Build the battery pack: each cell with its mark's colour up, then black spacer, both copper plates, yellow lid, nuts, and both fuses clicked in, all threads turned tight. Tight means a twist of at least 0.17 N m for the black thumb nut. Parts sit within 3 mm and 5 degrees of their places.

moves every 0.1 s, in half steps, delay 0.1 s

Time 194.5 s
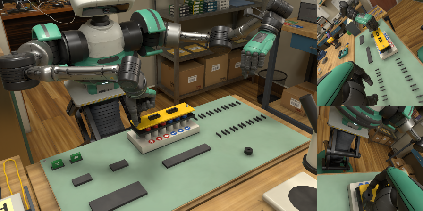C529 R486620449500600499533501594008t514530624i516562626m506544569r490540561l479539556e399578446 L576602487500600500574500567011t515471624i516435626m506457574r490460566l478461560e565597565

R500498500501606498500
R500498500501606498500m500500497r500501497l500501498
R498498499498606499500e427466522 Le501500498
R500498500498604499500t504516495m500500497l500501498
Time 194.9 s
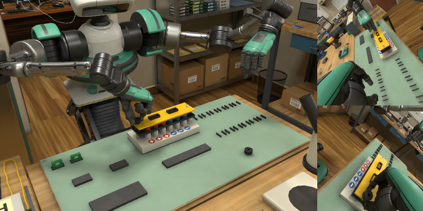C529 R486620449500600500589500545009t514529624i517562626m506544566r490541558l479541553e381574449 L575602487500600500574500567011t515471624i516435626m506457574r490460566l478461560e565597565

R499498502499598497500r499501498l500501498e463440529
R499498502501594498500
R499498502500592500500m500501499r499501499
R499498502500592500500e526440520
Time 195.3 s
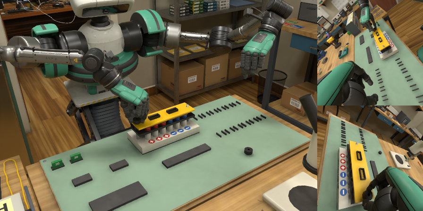C529 R486620449501600501597500477009t514529624i517562626m506544564r490542556l478542551e377562454 L575602487500600500574500567011t515471624i516435626m506457574r490460566l478461560e565597565

R499498502497596501500
R501498503497602501500
R501500503497606501500e587444519
R500498500499606502500
